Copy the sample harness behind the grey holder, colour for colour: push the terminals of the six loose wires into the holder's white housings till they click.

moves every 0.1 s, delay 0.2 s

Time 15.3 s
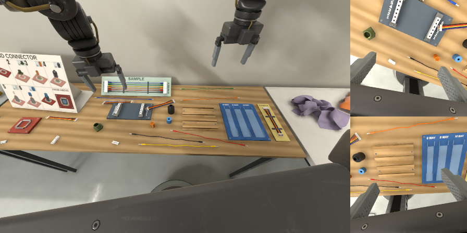C554 R553563358500600500599500513110e591487308 L435580341500600500599500514110e394501296

hold
R500499500 L500499500
R500496500e500496500 L500495500e500496500
R500491500e500491500 L500491500e500491500
R500485499e500485500 L500486500e500485500
R500481499e501481500 L500482499e500481500
R500477499e500478500 L500477499e500478500
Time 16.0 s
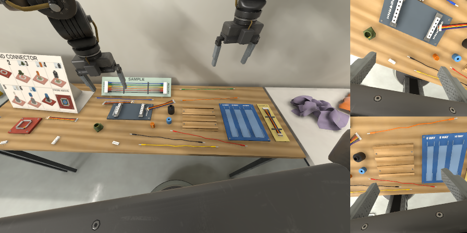C554 R553563358500600500599500514110e591487308 L435579341500600500599500514110e394501295

R500474500e499476499 L500473500e500476499
R500472500e498475498 L500471500e501475499
R500474500e499476499 L500474500e501475499
R500477500e500477500 L500477499e500477500
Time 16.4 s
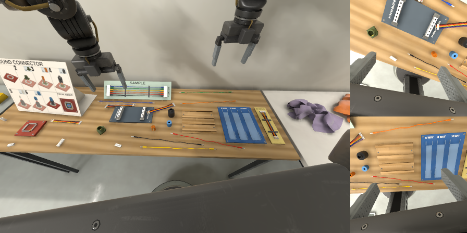C554 R553562358500600500599500514110e591485308 L435578341500600500599500514110e394499295

R500478500e500478501 L500479500e500478501
R500477500e500477500 L500477500e500477500
R500476500e500477500 L500477500e500477500
R500477500e500477500 L500477499e500477500
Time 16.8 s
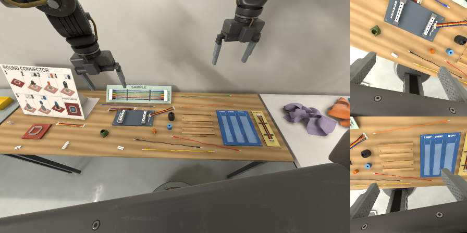C554 R553561358500600500599500514110e591485308 L435578341500600500599500514110e394499295

R500477500e500477500 L500477500e500477500
R500478500e500477500 L500477500e500477500
R500477500e500477500 L500476500e500477500
R500477500e500477500 L500477500e500477500
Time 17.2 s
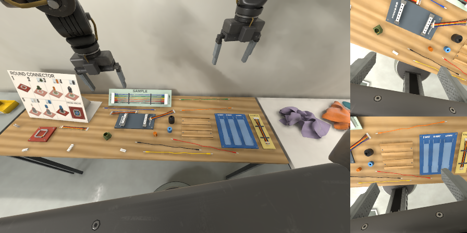C554 R553561358500600500599500514110e590485308 L435578341500600500599500514110e394499295

R500477500e501477500 L500478500e500477500
R500477499e500477500 L500477500e500477500
R500477499e500477500 L500477499e500477500
R500476500e500477500 L500477500e500477500
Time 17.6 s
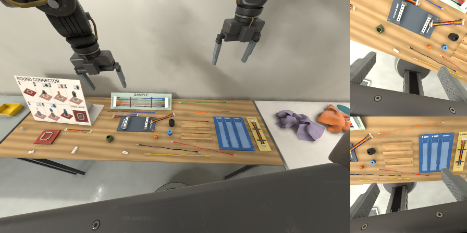C554 R553561358500600500599500514110e591485308 L435578341500600500599500514110e394499295

R500476500e500477500 L500477500e500477500
R500477500e500477500 L500477500e500477500
R500478500e500477500 L500478499e500478500
R500478500e500478500 L500478499e500478500
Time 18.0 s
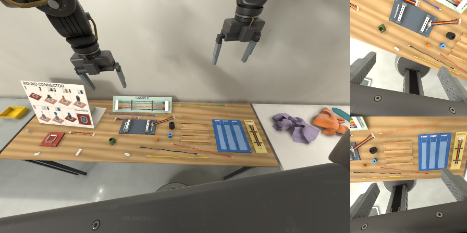C554 R553561358500600500599500513110e590485308 L435578341500600500599500514110e394499295

R500478500e500478500 L500478500e500478500
R500478499e500478500 L500477500e500478500
R500478500e500478500 L500477500e500478500
R500478500e501478500 L500478500e500478500
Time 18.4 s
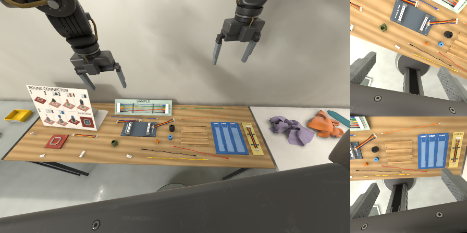C554 R553561358500600500599500514110e590486308 L435578341500600500599500514110e394500295

R500478500e501478500 L500479500e500478500
R500478499e501478500 L500479500e500478500
R500480500e501479501 L500480500e499479501
R500484500e502480502 L500483500e498481502
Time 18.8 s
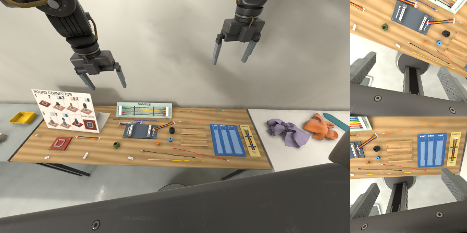C554 R553561358500600500599500514110e591485308 L435578341500600500599500514110e394499295

R500489500e502485502 L500488500e499486501
R500494500 L500494500
hold
R500498500
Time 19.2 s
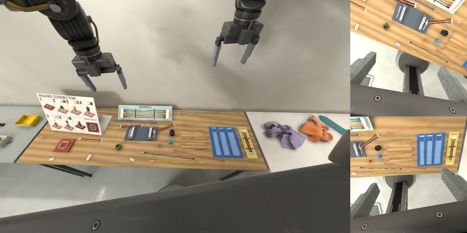C554 R553563358500600500599500513110e591487308 L435580341500600500599500514110e394501296

hold
hold
hold
B500500503
B500500511
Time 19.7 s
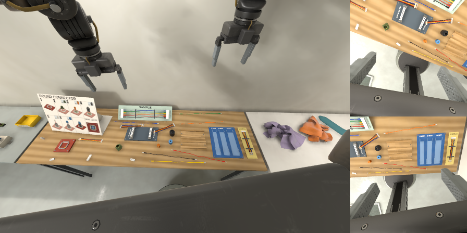C554 R553563358500600500599500514110e591487308 L435579341500600500599500514110e394501296

B500500523
R498500500 L498500499 B500500537
B500500548
R496499500 L496500499 B500500558
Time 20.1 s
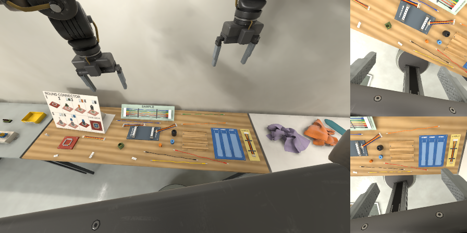C554 R552563358500600500599500513110e590487308 L434579341500600500599500514110e393501295

L497500499 B500500566
R498499499 B500500574
B500500578
R499499499 B500500580
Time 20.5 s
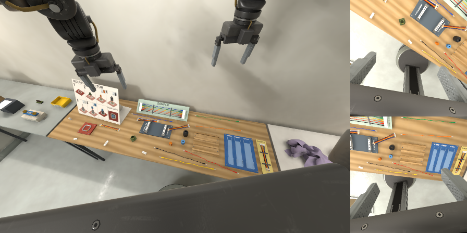C554 R552563358500600500599500514110e593487306 L434580341500600500599500514110e396501298

L499499499 B500500581
B500500580
B500500576
B500500571
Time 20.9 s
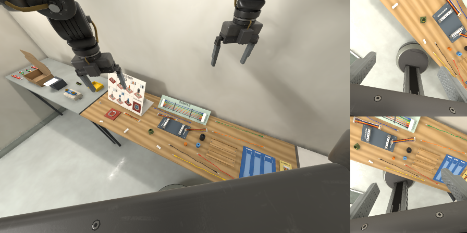C554 R552563358500600500599500514110e590487308 L434579341500600500599500514110e393501295

B500500564
B500500555
R502500499 B500500544
L502500500 B500500533
